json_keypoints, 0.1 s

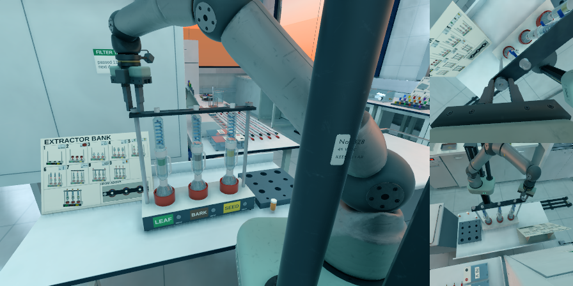R 372 518 430, 0 0 -100, -33 -94 0, 30. Base. Camera -281 272 569, 93 0 -36, 0 -100 1
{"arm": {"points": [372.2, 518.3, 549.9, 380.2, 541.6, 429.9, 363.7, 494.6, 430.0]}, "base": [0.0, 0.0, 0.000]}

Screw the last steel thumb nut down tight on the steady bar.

{"arm": {"points": [373.0, 519.0, 548.9, 376.6, 528.1, 428.9, 369.0, 509.4, 428.9]}}
